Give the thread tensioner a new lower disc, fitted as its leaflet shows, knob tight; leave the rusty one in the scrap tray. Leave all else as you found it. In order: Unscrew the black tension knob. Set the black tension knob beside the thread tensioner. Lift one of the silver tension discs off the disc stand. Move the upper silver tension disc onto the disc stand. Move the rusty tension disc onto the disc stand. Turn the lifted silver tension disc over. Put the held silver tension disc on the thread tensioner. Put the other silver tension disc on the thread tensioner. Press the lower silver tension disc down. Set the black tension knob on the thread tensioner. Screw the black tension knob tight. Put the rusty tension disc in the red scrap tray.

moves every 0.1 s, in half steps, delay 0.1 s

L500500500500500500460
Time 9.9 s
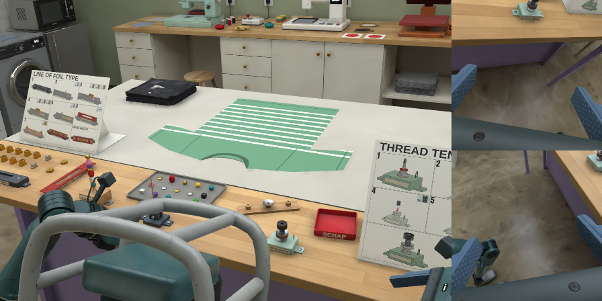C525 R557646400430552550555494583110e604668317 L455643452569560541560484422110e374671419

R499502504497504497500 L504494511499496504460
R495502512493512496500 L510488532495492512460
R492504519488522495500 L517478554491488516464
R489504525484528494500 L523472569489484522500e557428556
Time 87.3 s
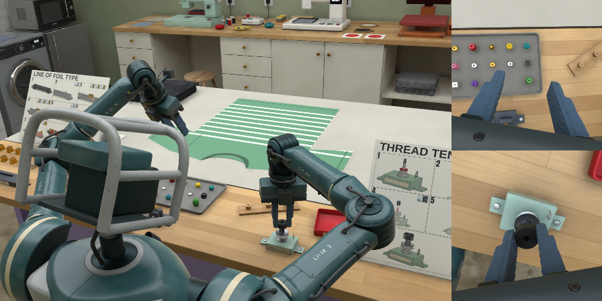C525 R526672500500600501599500483023e560625432 L460628557532588536574500433050e385625516

R500498500496616502500
R500498500497616500500
R500496500496608499500
R500496500497570500500
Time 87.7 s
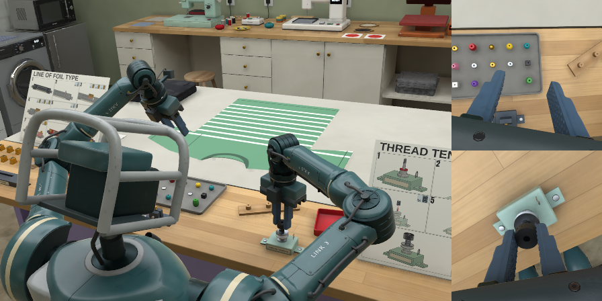C525 R526672499500600501554501416023e559622431 L460628557532588536574500433050e386625516

R500496500497528500500
hold
hold
R500500500
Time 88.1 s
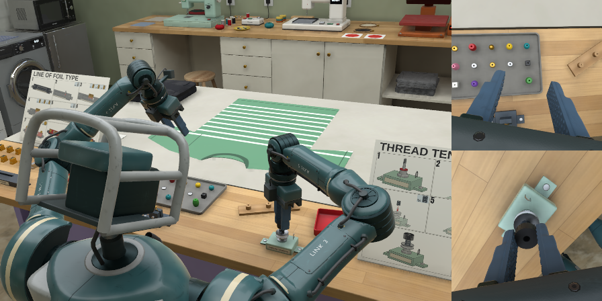C525 R526672499500600500535500406023e558621431 L460628557532588536574500433050e386625516

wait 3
R500498500500498500510
R500496500501492498508
R500496500501454498500
R500500500500412500500
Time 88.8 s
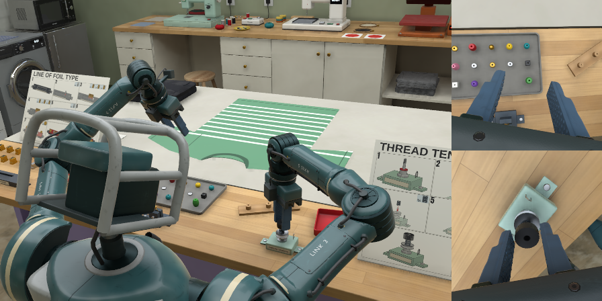C525 R526672500500600501540500409031e558622431 L460628557532588536574500433050e386625516

R500502500502390501500
R500502500502386501500
R500500500503386500500
R498502499503384500500e502508501
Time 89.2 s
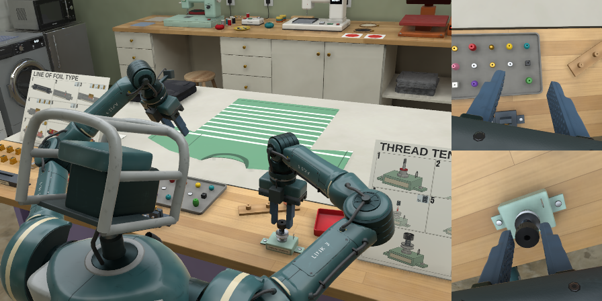C525 R526672500500600500593500463031e559625432 L460628557532588536574500433050e386625516

R500500500503384500500
R500500500502386501500
R500500500502386501500
R500500500503384500500
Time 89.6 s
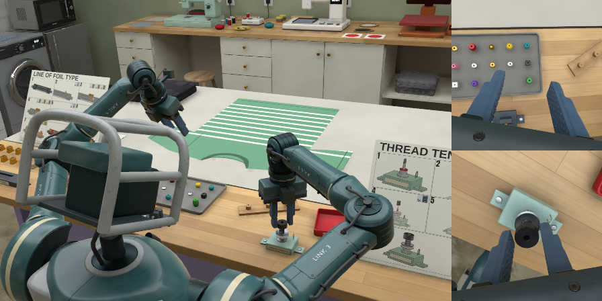C525 R526672500500600500590500544031e560628433 L460628557532588536574500433050e386625516

R500500500503384500500
R501502498502384501500
R500500500502386501500e502506501
R500500500503384500500
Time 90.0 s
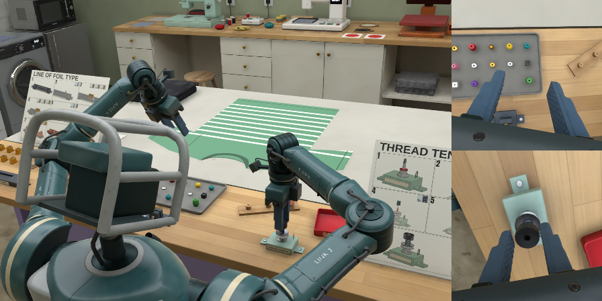C525 R526672499500600500538500593031e560630433 L460628557532588536574500433050e386625516

R500500500503384500500
R500502500502384501500
R500500500502386501500
R500500500503384500500
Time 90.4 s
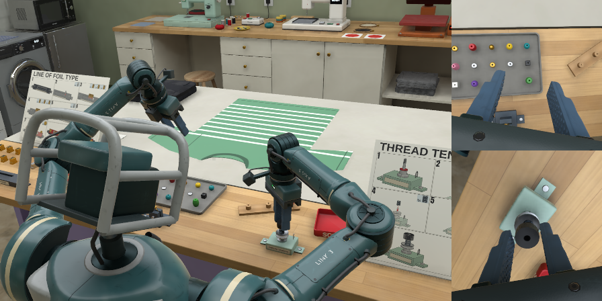C525 R526672500500600500449500586031e560633434 L460628557532588536574500433050e386625516

R500500500503384500500e500502500
R500500500502384501500
R500500500502386501500
R500500500503392500469
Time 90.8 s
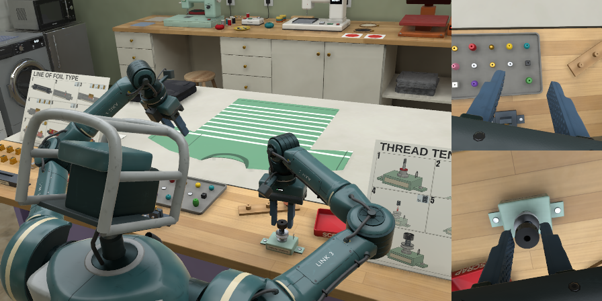C525 R526672500499600500402499520031e560634434 L460628557532588536574500433050e386625516

R500500500501430498500
R500500500500480500500
R500500500500540500500
R500500500498588499500
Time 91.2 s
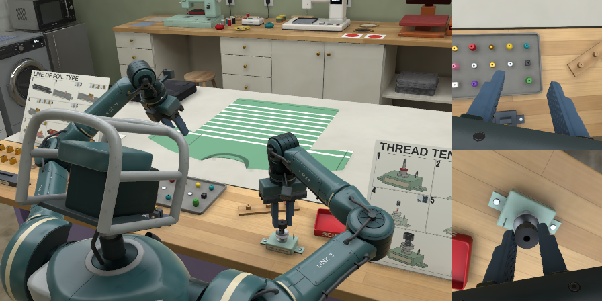C525 R526672500500600500401500483025e561635434 L460628557532588536574500433050e386625516

R500500500497612500500
R500500500497616500500e498486499
R500500500498614499500
R500500500498616499500
